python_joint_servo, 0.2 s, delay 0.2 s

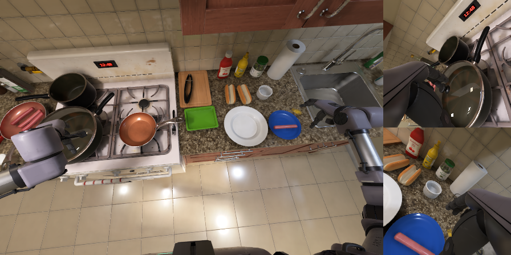R joints 2 61 89 62 -55 -1, 490 -604 187, 0 0 -100, 100 0 0, 96, tips 15 -12 123, 26 106 124, 5 106 125, -16 106 121, -40 102 103. L joints -30 102 137 33 -80 94, 401 465 295, -14 28 -95, -86 -51 -3, 96, tips 15 12 123, 26 -105 124, 5 -106 125, -16 -106 122, -40 -102 103. Torso joints 728. Base. Camera 216 -3 818, 36 -2 -93, -6 -100 0
right.servo_j([0.041, 1.065, 1.550, 1.075, -0.952, -0.020])
right.gripper.move(0.096)
right.move_thumb(0.015, -0.012, 0.123)
right.move_index(0.026, 0.106, 0.124)
right.move_middle(0.005, 0.106, 0.125)
right.move_ring(-0.016, 0.106, 0.121)
right.move_little(-0.040, 0.102, 0.103)
left.servo_j([-0.531, 1.785, 2.398, 0.574, -1.393, 1.637])
left.gripper.move(0.096)
left.move_thumb(0.015, 0.012, 0.123)
left.move_index(0.026, -0.105, 0.124)
left.move_middle(0.005, -0.106, 0.125)
left.move_ring(-0.016, -0.106, 0.122)
left.move_little(-0.040, -0.102, 0.103)
torso.move(0.728)
base.move(0.000, 0.000, 0.000)

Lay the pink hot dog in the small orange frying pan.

right.servo_j([0.055, 1.033, 1.528, 1.056, -0.954, -0.042])
right.move_thumb(0.015, -0.008, 0.124)
right.move_index(0.026, 0.103, 0.125)
right.move_middle(0.005, 0.102, 0.125)
right.move_ring(-0.016, 0.101, 0.121)
right.move_little(-0.040, 0.100, 0.104)
left.servo_j([-0.528, 1.782, 2.398, 0.574, -1.395, 1.634])
